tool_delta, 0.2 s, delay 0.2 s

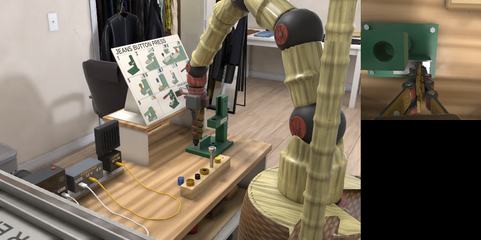R 61 601 1396, 0 100 0, -49 0 -87, 0. Base. Camera 668, 0 36 93, 100 0 0

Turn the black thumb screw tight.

R501501499500500389500
